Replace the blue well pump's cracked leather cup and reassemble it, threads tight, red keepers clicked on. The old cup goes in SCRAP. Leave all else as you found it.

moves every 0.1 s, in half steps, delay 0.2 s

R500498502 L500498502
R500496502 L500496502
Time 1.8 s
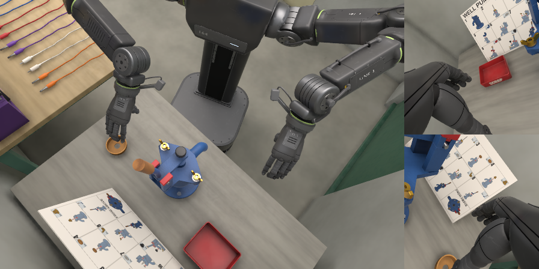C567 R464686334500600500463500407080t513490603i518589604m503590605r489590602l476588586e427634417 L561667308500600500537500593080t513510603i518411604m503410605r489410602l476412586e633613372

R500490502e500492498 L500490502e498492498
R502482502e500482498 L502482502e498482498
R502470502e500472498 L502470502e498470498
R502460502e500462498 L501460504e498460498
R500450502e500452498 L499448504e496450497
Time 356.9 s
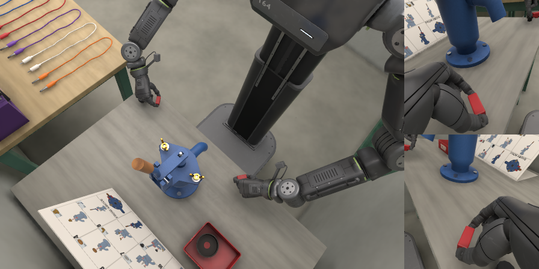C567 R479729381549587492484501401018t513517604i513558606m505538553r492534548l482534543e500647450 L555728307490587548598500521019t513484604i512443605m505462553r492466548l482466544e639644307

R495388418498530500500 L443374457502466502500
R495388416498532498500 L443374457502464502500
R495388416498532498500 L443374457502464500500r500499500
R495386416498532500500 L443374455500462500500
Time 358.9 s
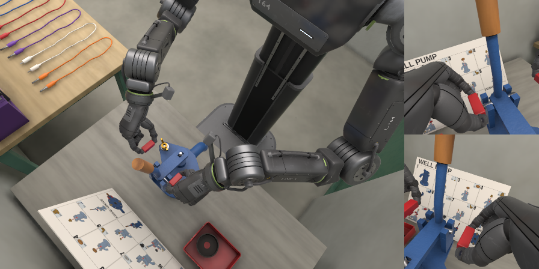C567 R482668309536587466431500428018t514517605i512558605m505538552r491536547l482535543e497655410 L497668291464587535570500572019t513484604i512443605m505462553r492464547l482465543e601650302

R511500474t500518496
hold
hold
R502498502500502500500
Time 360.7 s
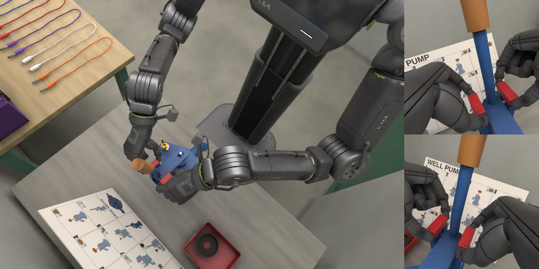C567 R484672301538587467434500425018t512518604i512559605m505538552r491536547l482535543e498655404 L493672291464587535570500571019t513484604i512443605m505462553r492464547l482465543e599651303

R500500500 L500502500
hold
Rt500513497i502488497 Lt499487498i502513497
Rt500504499i501496499 Lt500495499i501504499
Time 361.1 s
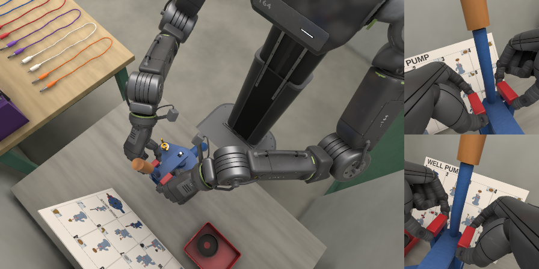C567 R484672301538587467434500425017t513518604i512559605m505538552r491536547l482535543e497655404 L493672291464587535570500571019t513484604i512443605m505462553r492464547l482465543e599651303

Rt500499500i500501500 Lt501500500i500499500
Rt500499500i500501500 Lt500501500i500498500
Rt500499500i500502500 L502500502t500501500i500498500
Rt500498500i500503500 Lt500502500i500498500
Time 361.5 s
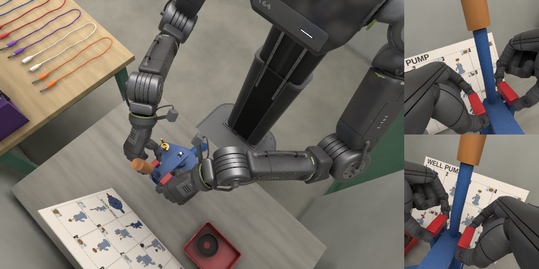C567 R484673301538587468434501425020t513515604i512560605m505538552r491536547l482535543e497655404 L493673291464587535570500571021t514486604i512442605m505462553r492464547l482465543e599651303

Rt500496500i500506500m500500502r500499501l500500501 Lt500504500i500493500m500500501r500500501l500500501
Rm500499505l501498502 Lt499504500i500493500m500501505r500501504l500500502
Rt500499500m500499507r500498505l500499503 Lt499501500m500500505r500501503l501502504
Rm500499506r500499504l501498504 Lt499498500m500500505r500501506l501503504
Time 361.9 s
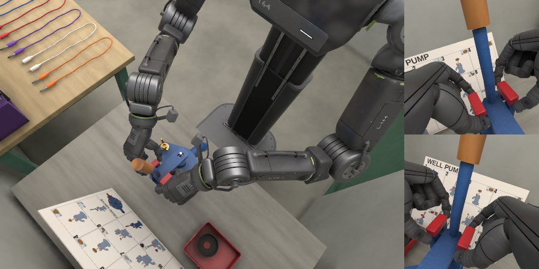C567 R484673301538587468434501425026t513512604i512565605m505537554r491535548l482534543e498655404 L493673291464587535570500571027t513490604i512436605m505463554r492465548l481465544e599651303

R502496502m500500505l500499505 Lm500500505l501502504
R502486502500502500500r500500502 L502494502t500498500r500501504l500500503
R504474503500504500500m500500502r500500502 L504486503r500500502l500500502
R504464501500506502500 L506472503m500500501
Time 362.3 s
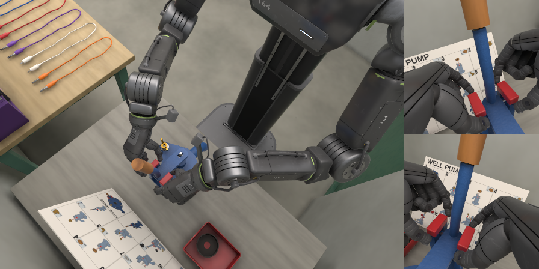C567 R484672301538587468434501425026t513512604i512566605m505536561r492534552l482532549e498655404 L493673291465587535570500571027t512488604i512434605m505463561r492466554l482467549e599651303

R504462503500506502500t499503500i500497500r500500503l501500501 L506464503500498500500m500500501l500500501
R504472501500506500500t499505500i500495500 L506464503
R502484502t500505500 L506472503500496500500
Rt500504500i500495500 L504482503
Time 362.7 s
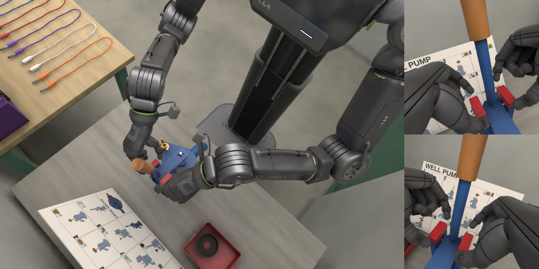C567 R484667301536587466432500427023t512514604i512564605m505536562r492534555l482532550e498655403 L494668291464587535570500572026t513488604i512434605m505463562r492466555l482467550e599650302

Rt500504500i500495500
Ri500495500
Rt500504500i500495500 Lt500497500i500503500
Rt500504500i500495500 Lt500495500i500505500
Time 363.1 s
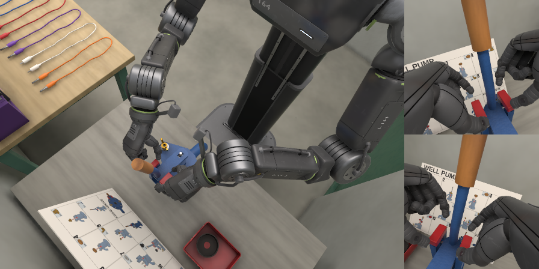C567 R484666301536587466431501428015t512519604i512558605m505536562r492534556l482532550e498655403 L494666292464587534569500573026t513488604i512434605m505463562r492466555l482467550e599650302

Rt500504500i500495500 Li500505500
Rt500504500i500495500 Lt500496500i500505500
Rt500504500i501495500 Lt500496500i500505500
Rt500504500i501495500 Lt500496500i500505500
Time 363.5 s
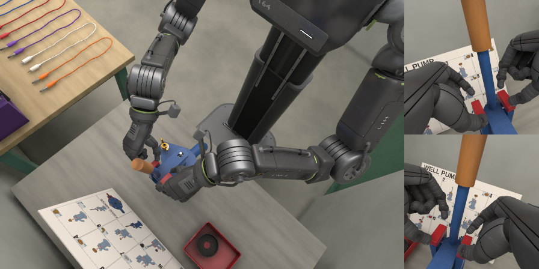C567 R484666301536587466431501428008t513523604i513553605m505536562r492534556l482532550e498655403 L494666292464587534569500573019t513483604i513439605m505463562r492466555l482467550e599650302

Rt500504500i501495500 Lt500496500i500505500
Rt500504500i500495500 Lt500496500i500505500
Rt500504500i500495500 Lt500496500i500505500
Rt500504500i501495499 Lt500496500i501506500
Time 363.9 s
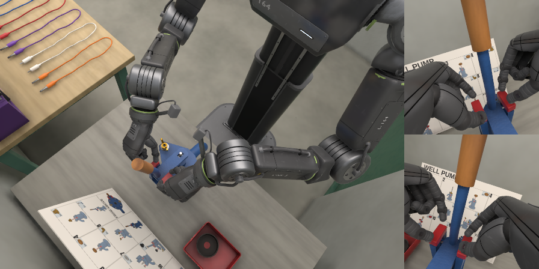C567 R484666301536587466431501428001t513528604i514547606m505536562r492534556l482532550e498655403 L494666292464587534569500573012t513479605i513445605m505463562r492466555l482467550e599650302

Rt500504500 Lt500496500i501506500
Rt500504500 Lt500495500i501506500
Rt500505500i500499500 Lt500495500i501506500
Lt500495500i501506500
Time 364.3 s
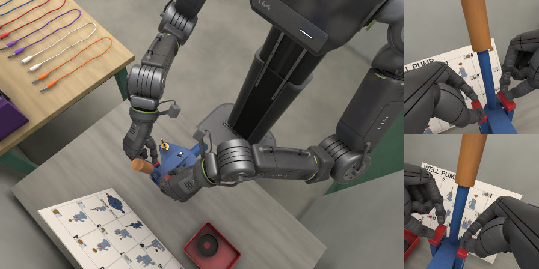C567 R484666301536587466431501428000t513532605i515543605m505536562r492534556l482532550e498655403 L494666292464587534569500573004t513474605i514451606m505463562r492466555l482467550e599650302

Rt500505498i500496499r500500499 Lt499495500i500505499
Rt500506498i500494498m500500498r500500497l500500498 Lt500495500
Ri501494498m500500497 Lt500495500
Lt500495500
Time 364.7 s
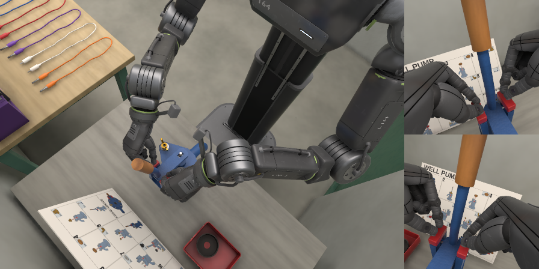C567 R484666301536587466431501428000t512534604i514543605m505536562r492534555l482532550e498655403 L494666292464587534569500573000t512468605i514457605m505463562r492466555l482467550e599650302

Rm500500498r500501498l500501498 Lt501494498i501505499
Rm500500498 Lt501489496i502512496m500500497r500500498l500500498
Lt500495498i501507498l501500498
Rt501504498i501495498r500500499 Lr500500497
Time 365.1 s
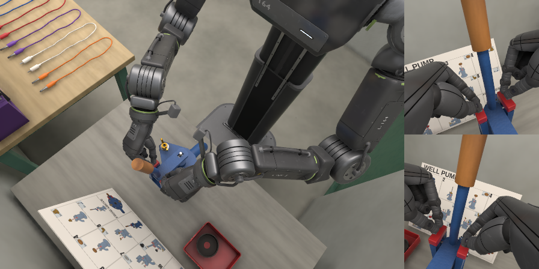C567 R484666301536587466431501428000t512534605i514543605m505536559r492535552l482533547e498655403 L494666292464587534569500573000t513465605i514457605m505463562r492466555l482467550e599650302

Lt501495498m500500497l501500498
Li501504498r500500498
Ri500496499
R502502502 L502500502t501495498l500499499
R502504502 L502504502500502500500t500496499i500499500m500500501l500499500
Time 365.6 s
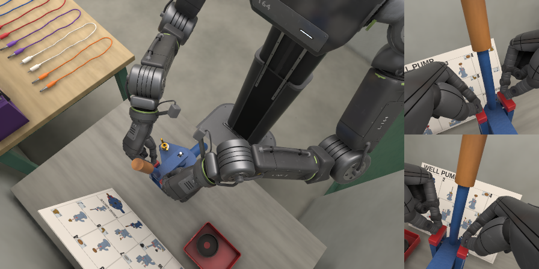C567 R484666301536587466431501428000t513534604i515543605m505536558r492535551l482533547e498655403 L494666292464587534569500573000t512467605i515459605m505463557r492466552l483467547e599650302

R502508502 L500508500i500499500m500500502r500500501l500500501
R500512502 L500512500m500500503r500500502l500500502
R500516502i501497499 L500516500i500499500
R500518502 L502518502t500496499m500500502r500500502
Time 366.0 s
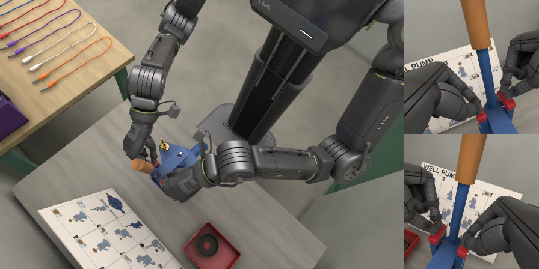C567 R484667301536587466431501428000t512534604i514542605m505536558r492535551l482533547e498655403 L494667291464587535569500572000t512468605i515459605m505463559r492466552l482467547e599650302

R502520502 L502518502i500499500l500500501
R502524502500502500500t500508497i501494497 L502522502t500495499i500500499
R500528500t500513495i502487494m500501499r500500499l500501499 L498528500t500493497i501504498
R500532498t500514494i502486493m500500498r500500498l501501498 L496532499t500491496i502506497m500500498r500500498l500500499
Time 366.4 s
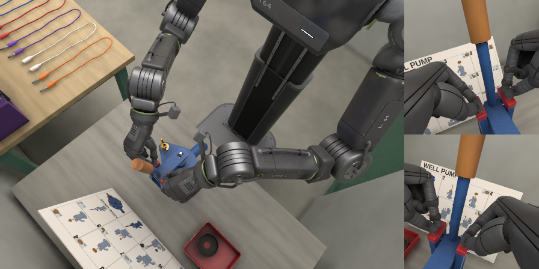C567 R484669301536586465431500428000t514534604i515543605m505536558r492535551l482533547e498655404 L495668292464587534569500572000t513466605i515458605m505463561r492466554l482467549e599650303

R500534498i503486493m500500497 L496534499i502507497m500500497l500500498
R498536498t500514495i503485493r500500498l500501498 L494534499t499486495i502513494r500500498
Rm500500498r500501498 Lt499485494i501514493m500500497r500500498l500500498
R500536498t500515495m500501498 Lt498485495r499500498
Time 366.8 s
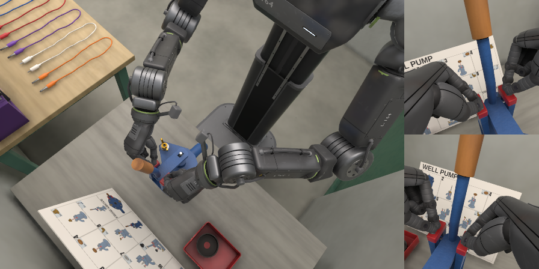C567 R484669301535586463430498428000t514535603i514542605m505537555r492535549l482534545e499655404 L495669292463586535569501572000t516465603i516458605m505463558r492466552l482467547e599650303

R501528496l500500499 L494524501m500500497r499500498l501499498
R501518496r500501499 L494514501t499484494r500500498
R501506496 L494502501t499484494m500500498r500499498l500499498
R501494496 L494490501i503515494m500500498r500499498
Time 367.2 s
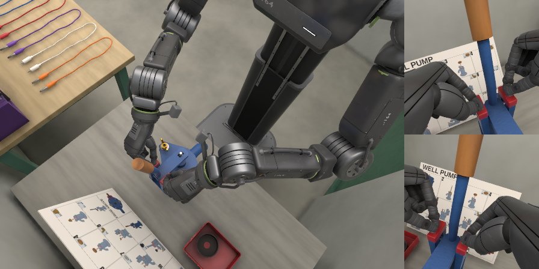C567 R484669302535586464430499428000t515536604i514543605m505538553r492536548l482535543e499655404 L495669291463586534569501572000t515465604i514458605m505463555r492466550l482466545e599650303

R500490498 L494486501t499483494r500499498l500500498
R500488498 L496486501t500484494m500499498l500500499
Rt500508496i502490496m500500501r500499501l500500501 Lt501491496i502510496m500500501r500500501
Rt500492500i500506500m500499505l501498502 Lt501507500i500493501m500500505r500501504l500501503
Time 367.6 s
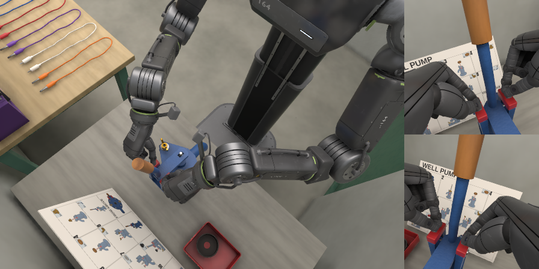C567 R484668301536587466430501428000t513536604i514543605m505538553r492536547l482535543e498655403 L493668291464587535569499572000t512465604i514458605m505463553r492465548l482465543e598650302

Rt500479500i499520500m500499507r500498505l501498506 Lt500520500i498479500r500501507l501501506
Rt500478501i498522500m500501506r500498507l500499504 Lt500522501i498477500m500501507l500501504
Rm500500502l500500503 L500500500m500500502
Rm500500502l500500501 Lt500508500m500500502r500500502l500500501
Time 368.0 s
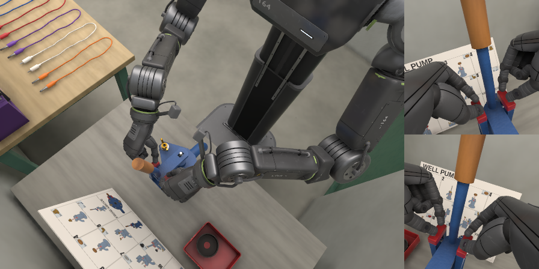C567 R484667301536587466430500428014t513521604i513558606m505537559r492534552l482533547e498655403 L494667292464587535569500572014t513479605i513442606m505463559r492466554l482467548e599650302

Ri500503500m500499503l500500501 Lm500500502l501501502
Rr500500501l500500501
Rl500500501 Ll500500501
hold
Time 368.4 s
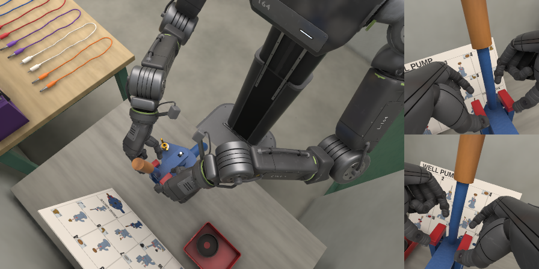C567 R484667301536587466430501428025t513513605i513566605m505536562r492533555l482533549e498655403 L494667291464587535569500572025t513487605i512434606m505464562r492466556l482468550e599650302

R502504502l501500501 L502504502
R502508502 L502508502
R502516500 L502516502
R502524500 L501524504
R502526500 L501526504
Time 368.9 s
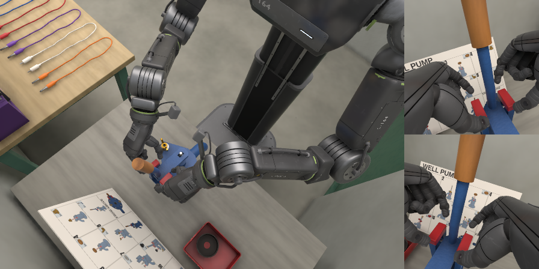C567 R484668301536587465430501428026t513513605i513566605m505536563r492533555l482533550e499655404 L494668291464587535569500572026t513487605i512434606m505464562r492466556l482467550e599650303

R502522502 L502522502
R502514502 L502514502
hold
hold
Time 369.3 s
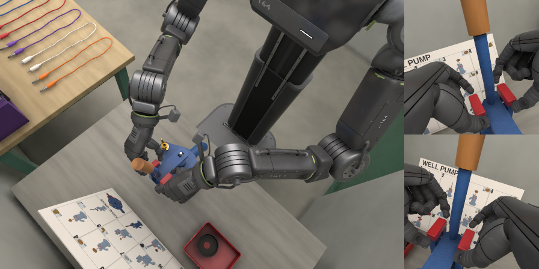C567 R484672301536587465430501428026t513513605i513566605m505536563r492533555l483533550e499656404 L494672292464587535569500572026t513487605i512434606m505464562r492466556l482467550e599651304

Rt500502500i500498500 Lt500498500i500502500
Rt500506500i500495500 Lt500494500i500505500
Li500506500
Rt500505500i500495500 Lt500495500i500506500
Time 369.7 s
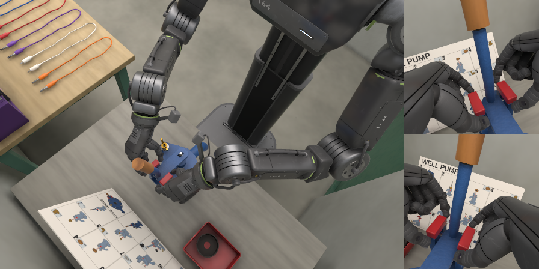C567 R484673301536587466430501428023t513514605i513564605m505536563r492533555l483533550e500656404 L494672292464587535569500572023t513486605i512435606m505464562r492466556l482467550e599651304

Rt500500499i500495500 Lt500498500i500506500
Rt500499500i500495500 Lt500496499i501505499
Rt500504499i500497499 Lt501490498i502510498m500500498r500500498l500500499
Rt501511498i501493498m500500498r500501499l500500499 Lt501484496i502515496m500500497l501500498
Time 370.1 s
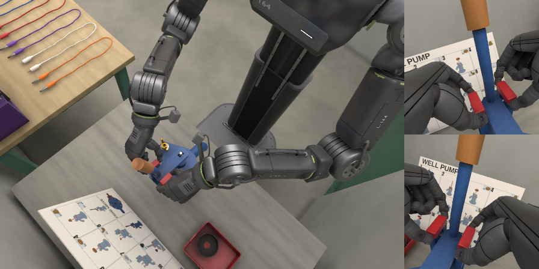C567 R484673301536587466430501428020t513515605i513560606m505536563r492533555l483533550e500656404 L494672292464587535569500572018t513483605i512439606m505464562r492466556l482467550e599651304

Rt501517497i501488497m500500497r500500497l500500498 Lt501483496r500500497
Rt501518496i502486496 Lt501483496i502516496m500500497l501500498
Rm500500497l500500498 Lm500500497r500500498l500500498
Rm500500497r500500498l500500498 L502496500t501484496r500500498l500500498
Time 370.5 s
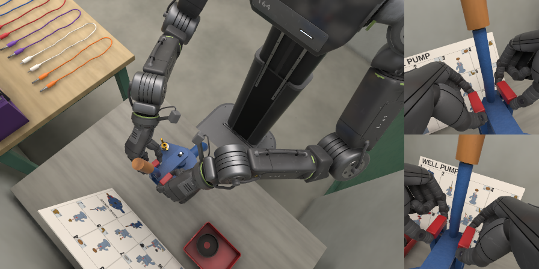C567 R484673301536587466430501428017t513517604i513559605m505536560r492534553l482533548e500656404 L494672292464587535569500572017t513481605i513440605m505464559r492466553l483467548e599651304

R502496500r500500498 Lm500500497r500500498l500500498
R502494500m500500497r500500498l501500498
L502494502m500500498r500500498l500499498
Rm500500497r500500498l500501498
Lm500499498r500500498
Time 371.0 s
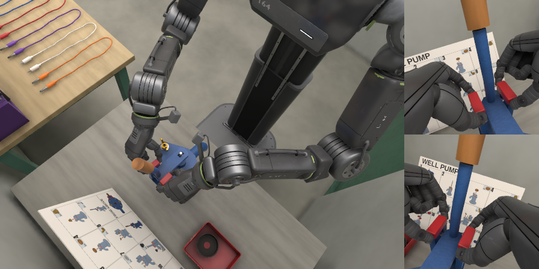C567 R484673301536587466430501428017t512517604i513559605m505537556r492533551l483533546e500656404 L494672292464587535569500572017t513481605i513440605m505464555r492466551l482467545e599651304

hold
Rm500501498r499501498l500501498
Lt502484496m500499499r500499499l500499499
hold
Rt501510498i501492498 Lt502490498i501510498
Rt500502500i500499500m500500501r500500501l500500501 Lt500498500i500502500m500501500r500501500l500501501
Rt500499500i500501500 Lt500501500i500499500r500501501l500501501
Rt500499500i500501500 Lt500502500i500499500
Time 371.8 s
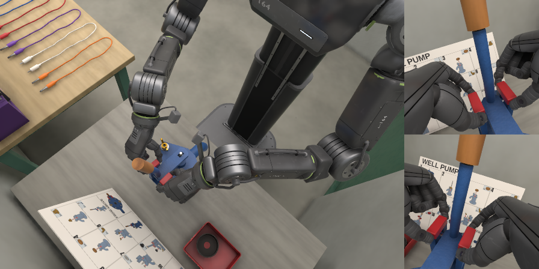C567 R484672301536587466430501428019t512517605i513559605m505538553r491534548l482535543e500656404 L494672292464587535569500572018t512482605i513439606m505462552r492466548l482465543e599651304

Rt500498500i500502500 Lt500502500i500498500
R500498502t500498500i500503500 Lt500502500i500498500
Rt500494500i500507500m500499503r500500502l500500501 Lt500507500i500493500m500500503r500500502l500500501
Rt501495500m500499505r500500504 Lm500500505r500500503
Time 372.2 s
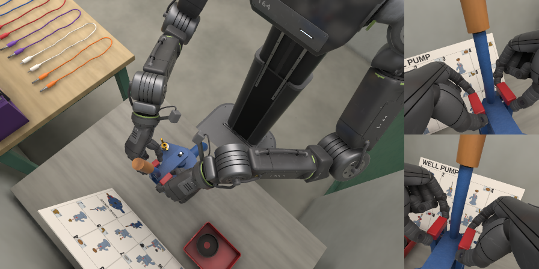C567 R484672301536587465430500428022t512514605i513562605m505538554r491534549l482535544e500656404 L494672292464587535569500572021t512484605i513437606m505463553r492467549l482466544e599651304

Rt501497500i500505500m500500505r500499503l501498503 Li500496500m500499506l501501504
Rm500500505r500499503l500499503 Lm500500505
R501496504m500500504r500500502 L502494500m500500505r500500502l500500503
R497488508r500500502l500500501 L507486497l500500501
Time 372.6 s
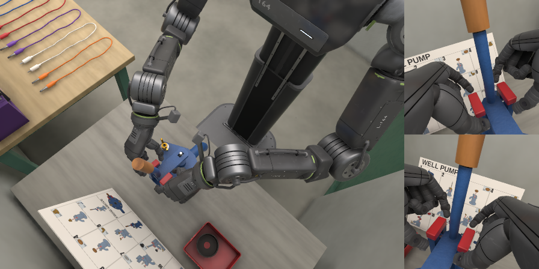C567 R484672301536587465430501428029t512510605i513568605m505537559r492533552l482533546e499656404 L494672292464587535569500572030t512490605i512431606m505463559r492467552l482467547e599651304

R491474515l500500501 L514474490l500500502
R483456525500498502500m500500501r500500502l500500501 L525458484t500499500r499500502
R480450541503494505500l500500501 L542452481
R483462562506486511500l500500501 L568462484
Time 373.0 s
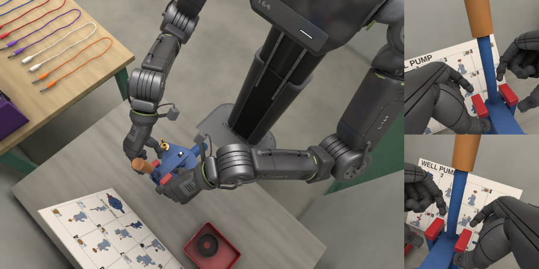C567 R483669302536587466430500428029t512510605i513568605m505537562r492533554l482534548e498655405 L496668290464587535569500572031t512491605i512431606m505463562r492467554l482467549e600650302

R487480583511478518500e438472572 L591480490500502502500e587488481
R494502601516472523500l501499501e434464596 L610500500498502502500
R495514613520468526500l501499501 L612514508493500503500
R497522617520466526500 L602526521487498506500
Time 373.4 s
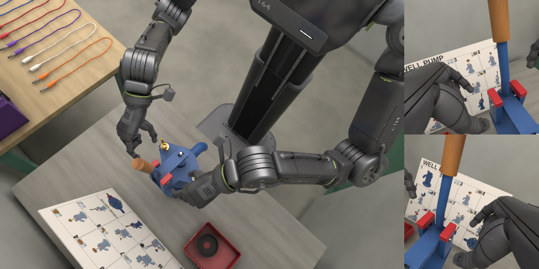C567 R480665314531591473438498422029t513510605i513568605m505536562r492533555l482533549e490652415 L508664288464587534569501572030t512490605i512431606m505463562r491467555l482467550e613649300

R497530617520466526500 L584534532478498510500
R495540615518470524500 L561540544469498515500
R492554612516476521500 L545542553462498517500
R486572607511484516500 L535544555460496517500
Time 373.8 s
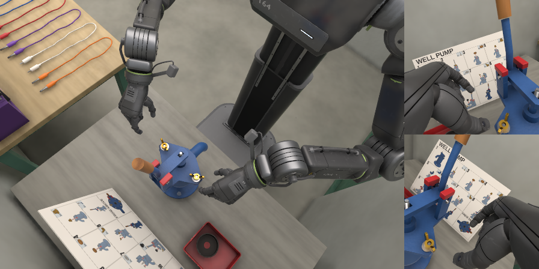C567 R478669333520597488453499412029t513510605i513568605m505536562r492533556l482533550e484645433 L523669292459588525568512572030t512490605i512431606m505463562r491467555l482467550e631648306

R483586605508490514500 L529538552462496517500
R479596602506496511500 L523530541469496513500
R480600600506498509500 L515520527480498509500
R478602598506500509500 L510512514489500504500
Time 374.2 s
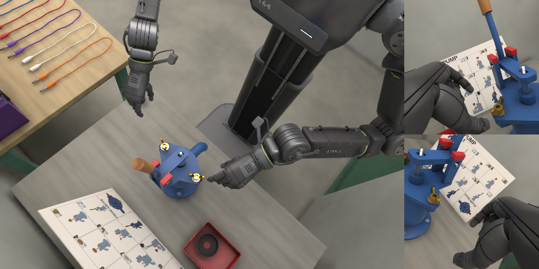C567 R475682351513599494460500408029t513510605i513568605m505536562r492533556l482533550e485638450 L527675299451587505565533569030t512490605i512431606m505463562r491467555l482467550e639652323

R478604598504500509500
R478604598504500509500
R478604598504500509500
R480604600504500509500
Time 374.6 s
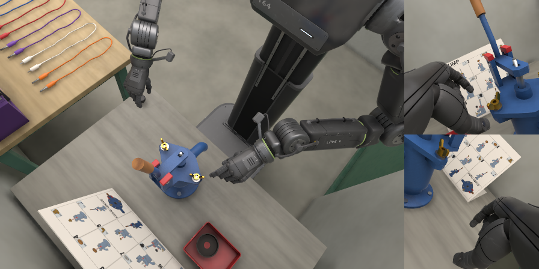C567 R471699367508600496460500408029t513510605i513568605m505536562r492533556l482533550e489633460 L528677301449586501564537567030t512490605i512431606m505463562r491467555l482467550e640652327

R480602598504500509500
R480600596504500509500
R482590586504500509500
R488570567
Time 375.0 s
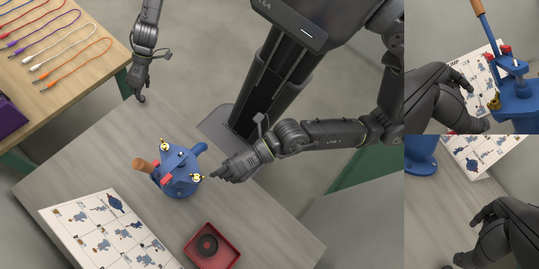C567 R467716382503600499460500408029t513510605i513568605m505536562r492533556l482533550e492631464 L528677301449586501564537567030t512490605i512431606m505463562r491467555l482467550e640652327

R492546545
R496524524502500502500
hold
hold
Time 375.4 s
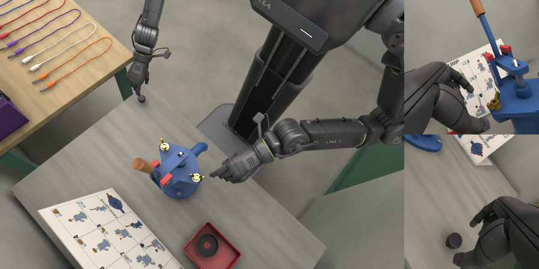C567 R465726392501600500460500408029t513510605i513568605m505536562r492533556l482533550e493632464 L528677301449586501564537567030t512490605i512431606m505463562r491467555l482467550e640652327

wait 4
R502498498
hold
hold
hold
Ri500501500
Rt500496501i501505501m499500507
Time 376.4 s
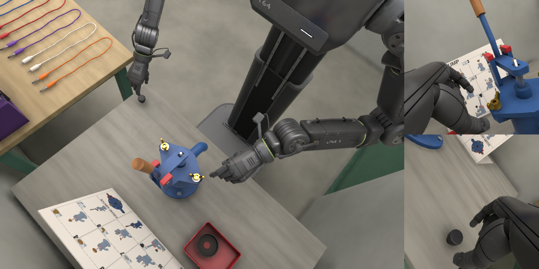C567 R465726392500600500460500408029t513510605i513568605m505536562r492533556l482533550e493632464 L528677301449586501564537567030t512490605i512431606m505463562r491467555l482467550e640652327

Rt500489501i504512501m499508525
Rt500483499i505517499m499531539
Rt500484498i505515498m500544535
Ri504509499m501544519
Ri503504499m501528504
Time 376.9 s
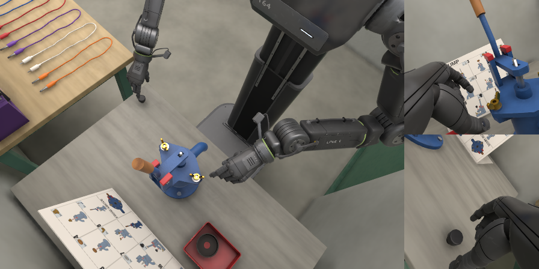C567 R465726392500600500460500408065t512495605i517585605m504561601r492533556l482533550e493632464 L528677301449586501564537567030t512490605i512431606m505463562r491467555l482467550e640652327

Rm501514499
hold
hold
R498512491t500504501i500501500m500499500
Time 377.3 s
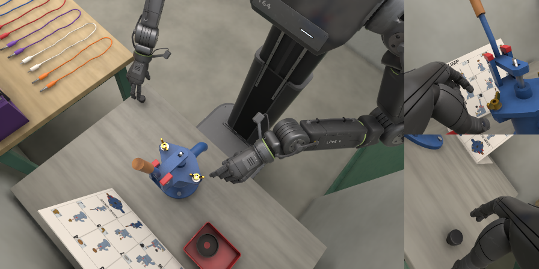C567 R465726392500600500460500408080t512490603i520586605m505589605r492533556l482533550e493632464 L528677301449586501564537567030t512490605i512431606m505463562r491467555l482467550e640652327

R493524484t500510501i500495500m500493500
R490540478500500502500t500515501i500490500m500487500
R490548478t500513500m500488500
R493550482t500511500i500491499m500488500
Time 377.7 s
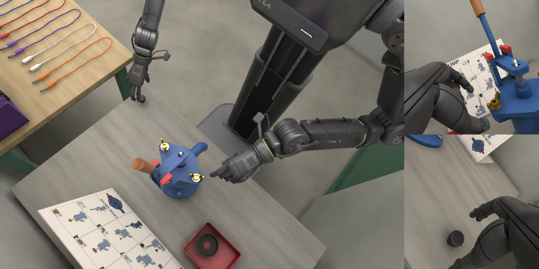C567 R464730390500600500460500408069t513499605i520580606m505583605r492533556l482533550e492634461 L528677301449586501564537567030t512490605i512431606m505463562r491467555l482467550e640652327

R498544489t500505500i500491500m500489500
R501532496t500505500i500496500m500495500
R502522500t500502500
Rt500507500i500499500m500499500
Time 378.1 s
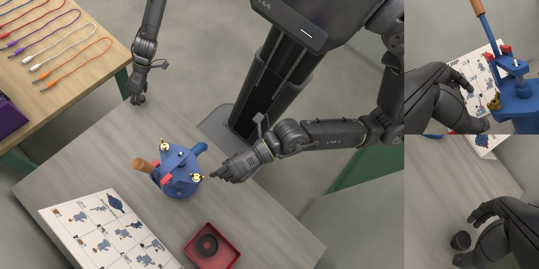C567 R463737388500600500460500408047t513509605i520570606m505570605r492533556l482533550e492639455 L528677301449586501564537567030t512490605i512431606m505463562r491467555l482467550e640652327

Rt500501500i500498500m500498500
Rt500505500i500497500m500497500
Rt501511498i500493499m500493499r500500498l500500498
Rt500504500i500496500m500496500r500501500l500500501
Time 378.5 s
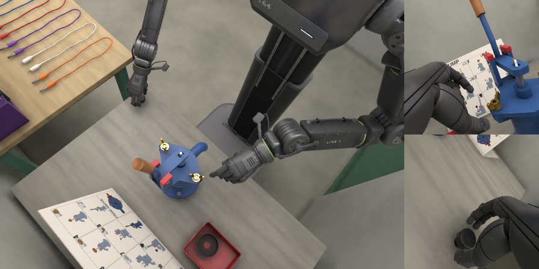C567 R463739388500600500460500408042t513513605i520568606m505568605r492533556l482533550e492640454 L528677301449586501564537567030t512490605i512431606m505463562r491467555l482467550e640652327

Rt500503500i500495500m500495500l500500501
Rt499501501i500496501m500496501r500500501
Rt500503500i500495500m500496500
Rt500504500i500495500m500495500
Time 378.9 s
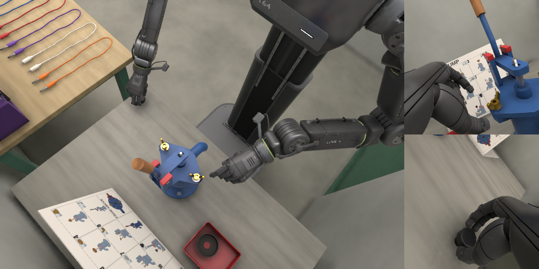C567 R463739388500600500460500408030t513519604i520562606m505562605r492534555l482533550e492640454 L528677301449586501564537567030t512490605i512431606m505463562r491467555l482467550e640652327

Rt500505500i500493500m500495500
Rt500502500m500495500
Rt500504499i500498499m500499499
Rt501513496i499495498m500496498r500500498l500501498
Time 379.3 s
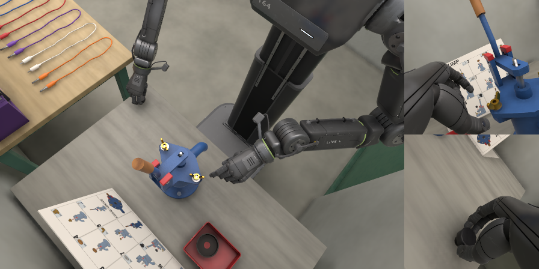C567 R463739388500600500460500408024t512521605i520557606m505558606r492533556l482533550e492640454 L528677301449586501564537567030t512490605i512431606m505463562r491467555l482467550e640652327

Rt502521493i499492497m500493497l501500498
Rt502521493i499490497m500491497r500500497
Ri499488497m499490497l501500498
Ri498488497r500500498
